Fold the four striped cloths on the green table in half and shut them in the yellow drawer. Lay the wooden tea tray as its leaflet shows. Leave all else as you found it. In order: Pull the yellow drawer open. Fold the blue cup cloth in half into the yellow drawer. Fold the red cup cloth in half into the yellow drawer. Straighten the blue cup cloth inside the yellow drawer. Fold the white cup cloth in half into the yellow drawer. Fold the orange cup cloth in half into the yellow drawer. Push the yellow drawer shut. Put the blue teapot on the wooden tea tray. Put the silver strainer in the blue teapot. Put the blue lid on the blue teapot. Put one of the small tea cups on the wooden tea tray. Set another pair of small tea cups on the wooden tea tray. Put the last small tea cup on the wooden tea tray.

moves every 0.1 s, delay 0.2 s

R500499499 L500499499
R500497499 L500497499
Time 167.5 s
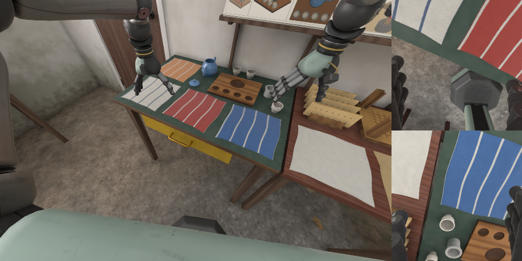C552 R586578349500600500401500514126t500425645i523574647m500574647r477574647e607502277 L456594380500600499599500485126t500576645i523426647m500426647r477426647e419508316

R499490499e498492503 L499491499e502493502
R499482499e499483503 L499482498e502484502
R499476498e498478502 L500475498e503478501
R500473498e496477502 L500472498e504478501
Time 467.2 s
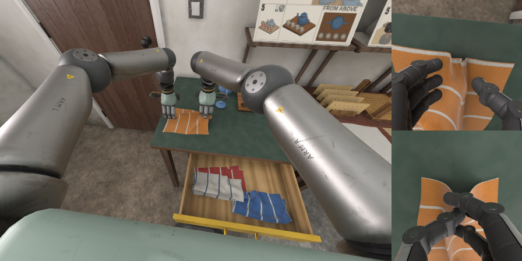C552 R514632384499600498486498401000t500502641i523493643m500518648r477496643e536545310 L468641393500600500514500599037t500528645i523473647m500474647r477474647e434545330

L501505499
L501505499
L501504498
L500502498
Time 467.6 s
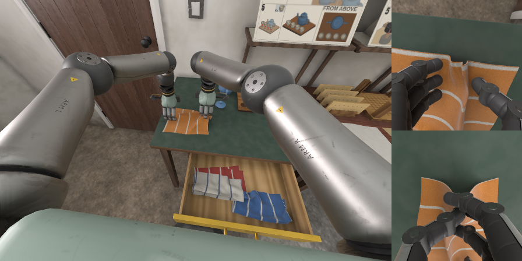C552 R514632384499600498486498401000t500502641i523493643m500518648r477496643e536545310 L468644393500600500514500599037t500528645i523473647m500474647r477474647e435547330

L500500498
hold
hold
Lt500498500i500503500m500504499r500502500
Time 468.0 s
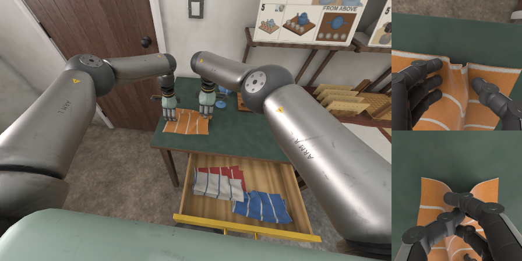C552 R514632384499600498486498401000t500502641i523493643m500518648r477496643e536545310 L468646393500600500514500599037t500528645i523473647m500474647r477474647e435548330

Lt500496500i500505500m500506499r500505500
Li500505500m500506500
Lt500496500i500505500m500505500r500505500
Lt500496500i500505500m500504500r500505500
Lt500496500i500505500m500505500r500505500
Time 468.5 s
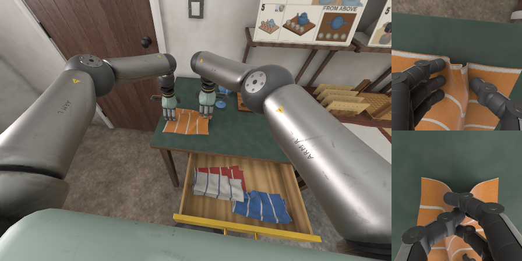C552 R514632384499600498486498401000t500502641i523493643m500518648r477496643e536545310 L468646393500600500514500599029t500525645i523478647m500479647r477478647e435548330

Lt500496500i500505500m500505500r500505500
Lt500496500i500505500m500505500r500505500
Lt500496500i500505500m500505500r500505500
Lt500496501i500505500m500505500r500505500
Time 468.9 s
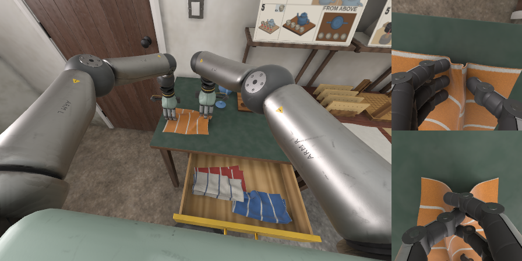C552 R514632384499600498486498401000t500502641i523493643m500518648r477496643e536545310 L468646393500600500514500599020t500521644i523483647m500484647r477483647e435548330

Lt500496501i500506500m500505500r500505500
Lt500496500i500506500m500505500r500505500
Lt500495500i500506500m500505500r500505500
Lt500494500i500506500m500505500r500505500
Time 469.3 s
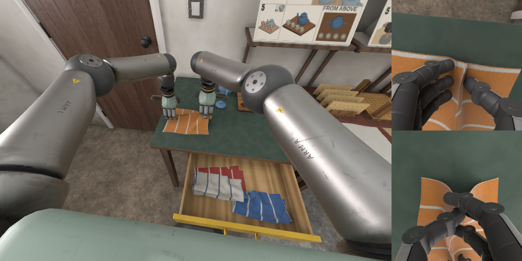C552 R514632384499600498486498401000t500502641i523493643m500518648r477496643e536545310 L468646393500600500514500599010t500517645i523489647m500489647r477489647e435548330

Li500506500m500505500r500505500
Lt500495500i500506500m500505500r500505500
Lt500494500i500505500m500506500r500505500
Lt500493499r500505500
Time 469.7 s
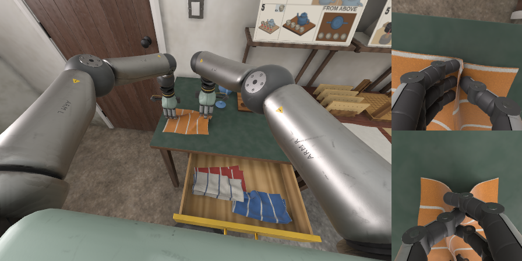C552 R514632384499600498486498401000t500502641i523493643m500518648r477496643e536545310 L468646393500600500514500599001t500513646i523495647m500494647r477494647e435548330

Lt500496498i500502499m500504498r500502499
Lt500490496i500505498m500508497r500504498
Lt500484493i500507497m500511495r500507497
Lt500481491i500508496m500513494r500508496
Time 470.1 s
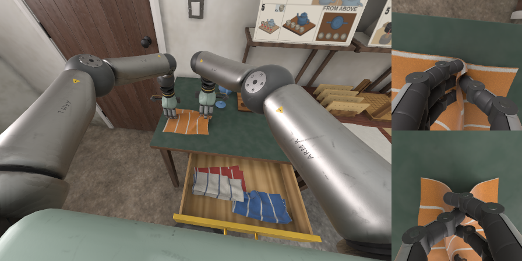C552 R514632384499600498486498401000t500502641i523493643m500518648r477496643e536545310 L468646393500600500514500599001t500512646i523499647m500494648r477498647e435548330

Lr500507497
hold
hold
hold
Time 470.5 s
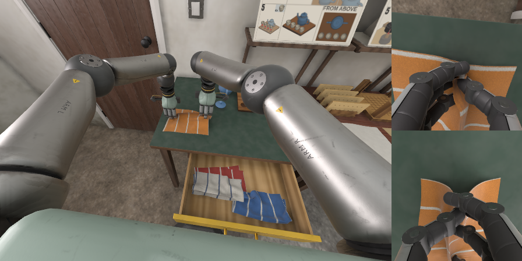C552 R514632384499600498486498401000t500502641i523493643m500518648r477496643e536545310 L468646393500600500514500599000t500510646i523507643m500492649r477502645e435548330

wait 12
R502496497 L500494498
R502493496501500500500 L499489498
R503491495 L498485497501500501500
R504490495501500500500 L499484496
R504489494 L499483496
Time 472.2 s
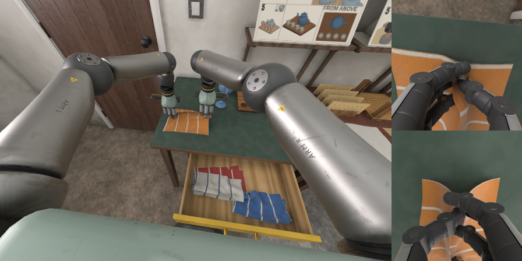C552 R514631383499600499486498401000t500502641i523493643m500518648r477496643e537544310 L467644393500600500514500599000t500509645i523507643m500492649r477502645e435547330

R504489493501500500500 L498483496
R503488493m500486495 L499481496
R503488492 L500480495
R504488491 L500479493
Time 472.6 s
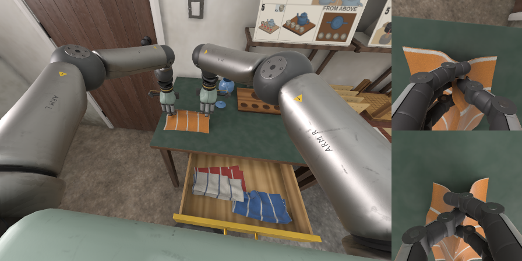C552 R515626382500600500486500401000t500502641i523493643m500518648r477496643e543537311 L466636392500600501514499599000t500509645i523507643m500492649r477503644e431541329

R504489491 L500478493
R505490490 L501478491e497484496
R506491490 L501480490e499482496
R506492489 L501483489e498485496
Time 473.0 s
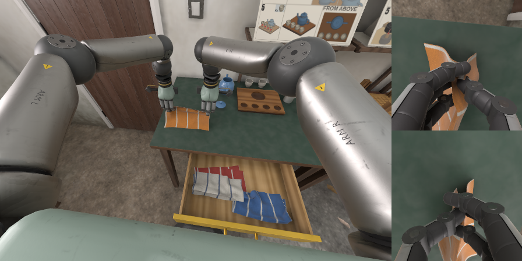C552 R516622379500600500486500401000t500502641i523493643m500518648r477496643e547533311 L466628390499600501515499599000t500509645i523507643m500492649r477503645e429537328

R506493490 L502485489
R507494489 L504488488
R508494489 L506490487e500490497
R508495490 L508492486e500488496
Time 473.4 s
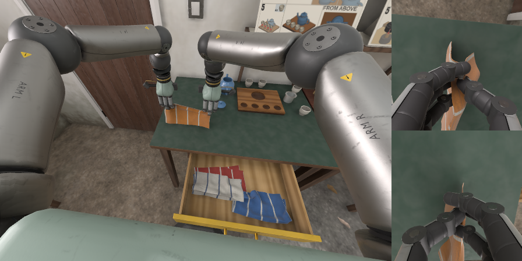C552 R518618376499600500486500401000t500502641i523493643m500518648r477496643e553529310 L467621386499600501515499599000t500509645i523507643m500492649r477502645e426529326

R508496490 L509492486e501493498
R507497491 L508494486
R505498492 L507496488
R503499495 L504498492
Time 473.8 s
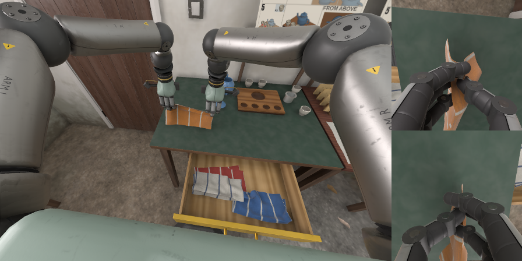C552 R520616372500600500486500401000t500502641i523493643m500518648r477496643e559526309 L470617381499600501515499599000t500509645i523507643m500492649r477502645e424525325

hold
hold
L501499499
R501499498
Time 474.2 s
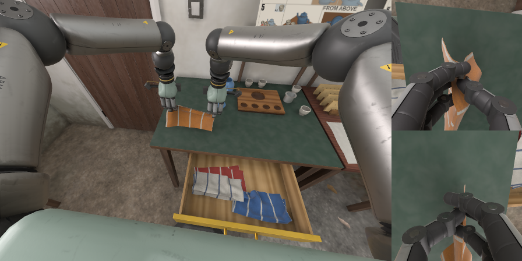C552 R522616370500600500486500401000t500502641i523493643m500518648r477496643e562525309 L471616377499600501514500599000t500509645i523507643m500492649r477502645e423524324

hold
hold
hold
hold
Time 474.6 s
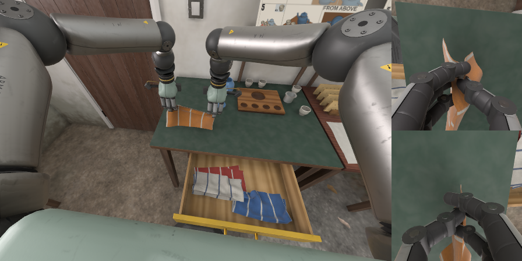C552 R522616370500600500486500401000t500502641i523493643m500518648r477496643e562525309 L471616377499600500514500599000t500509645i523507643m500492649r477502645e423524324

hold
hold
hold
hold
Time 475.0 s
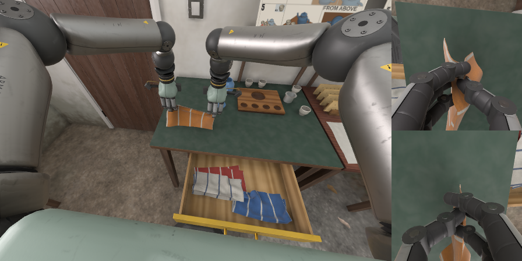C552 R522616370500600500486500401000t500502641i523493643m500518648r477496643e562525309 L471616377499600500515500599000t500509645i523507643m500492649r477502645e423524324

hold
hold
hold
hold
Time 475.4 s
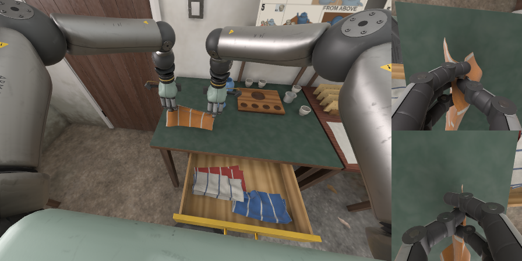C552 R522616370500600500486500401000t500502641i523493643m500518648r477496643e562525309 L471616377499600500515500599000t500509645i523507643m500492649r477502645e423524324

hold
hold
hold
hold
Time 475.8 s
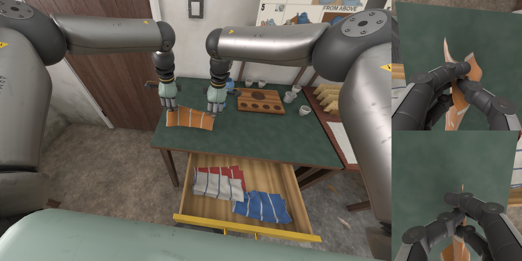C552 R522616370500600500486500401000t500502641i523493643m500518648r477496643e562525309 L471616377499600500515500599000t500509645i523507643m500492649r477502645e423524324

hold
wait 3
R506498493 L506499493
R511497487 L512499487
R514496485 L514498484
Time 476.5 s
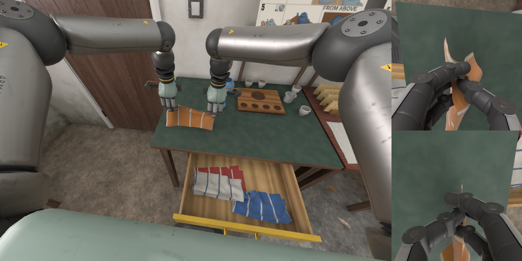C552 R523616369500600500486500401000t500502641i523493643m500518648r477496643e564524308 L472616376499600500514500599000t500509645i523507643m500492649r477502645e424524324

R515497484 L514499484e505495499
R514498484 L514499484e507491498
R513498484 L514499484e506494499
R513498483 L514500483e504500501
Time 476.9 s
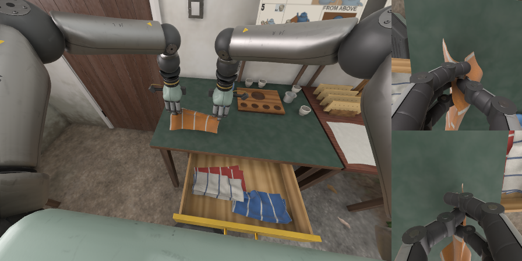C552 R527615364500600500486500401000t500502641i523493643m500518648r477496643e571522307 L477616371499600501515499599000t500509645i523507643m500492649r477503645e424523324

R514498482 L514500482e504500501
R514498482499500499500 L514499482
R514498482 L514499482500500499500
R514499481 L514500481
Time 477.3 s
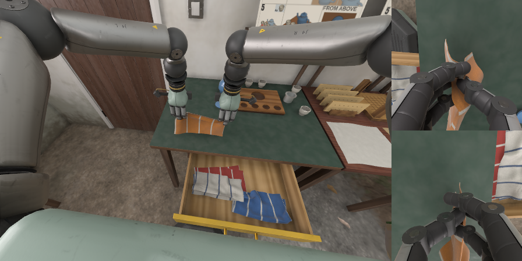C552 R533615357500600500486500401000t500502641i523493643m500518648r477496643e580521304 L483617364499600501514499599000t500509645i523507643m500491649r477503645e425521323

R514499480 L514500481
R514499480 L514500480499500500500
R514499480 L514500479
R513499479500500500500 L513500479
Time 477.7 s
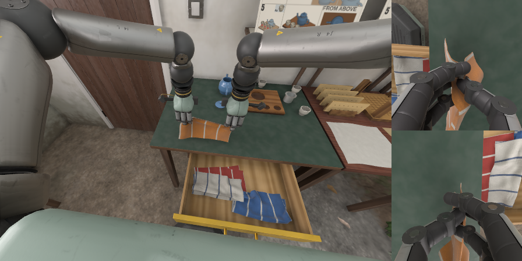C552 R539615349500600500486500401000t500502641i523493643m500518648r477496643e588519301 L489617356500600501515499599000t500509645i523507643m500491649r477503645e426521324

R513499478 L513501479
R514501476501500500500 L514503477501500500500
R515503475502500500500 L515504475502500499500
R515506474502500500500 L515506473502500499500
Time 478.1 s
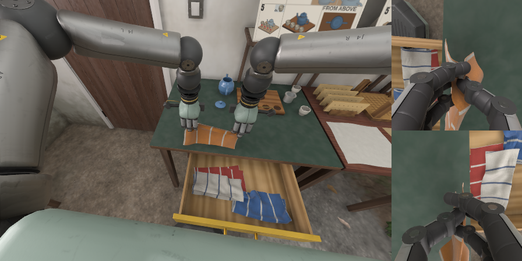C552 R545615340500600500486500401000t500502641i523493643m500518648r477496643e597519296 L495617347500600500514500599000t500509645i523507643m500491649r477503645e428521324

R514508473502500499500e519502487 L514508473502500500500e512502502
R513510473502500499500e517502488 L513511474502500500500e513503502
R512510475 L512512475502500500500
R509511478501500500500 L510513478502500499500
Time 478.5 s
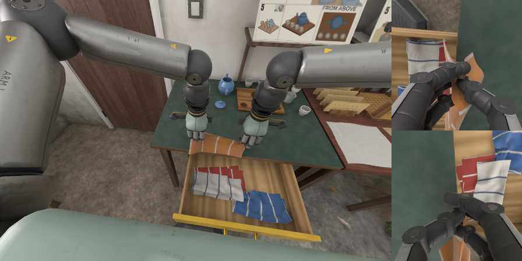C552 R551618329501600504486504401000t500502641i523493643m500518648r477496643e607520290 L501620336500600504515496599000t500509645i523507643m500491649r477503644e432522325

R507513481502500500500 L507514483502500499500
R504514485503500500500 L503515487503500499500
R502515489503500499500 L501516490503500500500
R501517492503500499500 L500518492503500500500
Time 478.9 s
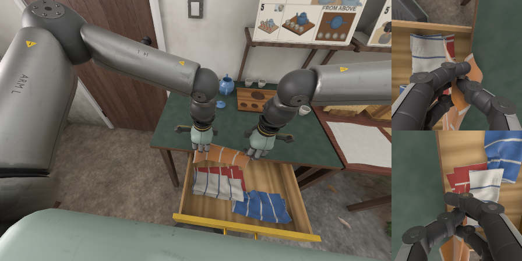C552 R554623320501600507486507401000t500502641i523493643m500518648r477496643e613522286 L505627328501600507514493599000t500509645i523507643m500491649r477503644e437525326

R500520493503500500500 L500520493503500499500
R500522493504500500500 L500522494503500499500
R500523493504500499500 L500523494504500499500
R500521494503500499500e497512507 L500522494504500499500
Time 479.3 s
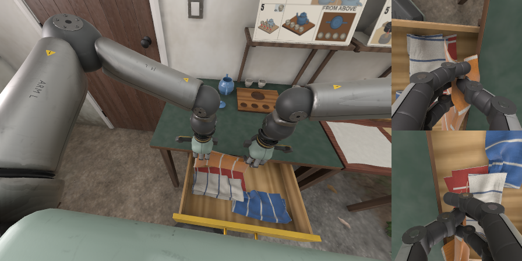C552 R555632317502599511486511402000t500502641i523493643m500518648r477496643e615527286 L506635325502599511514488598000t500509645i523507643m500491649r477503644e440529328

R499520494503500500500e499511505 L499521495503500500500
R499518493503500500500 L499519495503500500500e506517503
R499516493 L499518494
R498513492 L498514493
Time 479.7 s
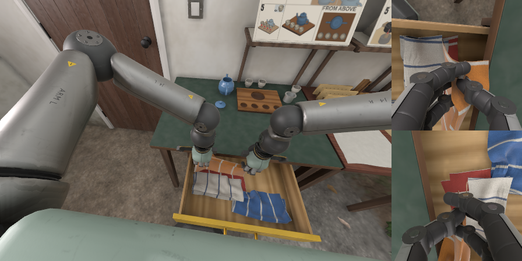C552 R555641315502599516486516402000t500502641i523493643m500518648r477496643e615533288 L506645323502599516514484598000t500509645i523507643m500491649r477503644e444536329

R498511491 L498511492
R498510487 L498509489
R498508485 L497508487
R497507484 L497507486
